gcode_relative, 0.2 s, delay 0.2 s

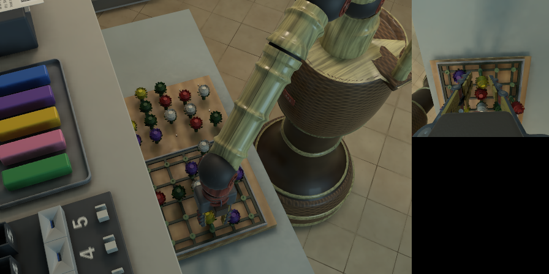R 675 279 113, 0 0 -100, 98 -18 0, 42. Camera 941 637 1272, -28 -43 -86, -86 51 2

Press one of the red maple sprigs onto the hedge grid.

G91 G1 X-15.7 Y-38.2 Z1.6
